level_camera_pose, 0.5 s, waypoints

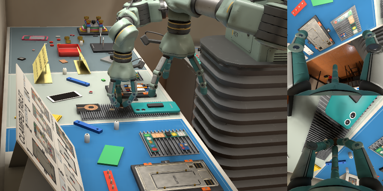R -39 648 1457, 0 100 0, 29 0 -96, 11, tips 0 -13 144, 12 7 145, -12 6 145. L 109 475 1202, 0 100 0, -22 0 97, 142, tips 0 82 147, 71 -41 147, -71 -41 147. Base. Camera 696, 2 39 92, 100 -6 0
R490662614500600500529500404011t500500500i500500500m500500500 L527619551500600500478500597142t500500500i500500500m500500500 B500500500

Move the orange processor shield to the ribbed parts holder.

R490667614500600500525500403000t500502498i494497496m506497496
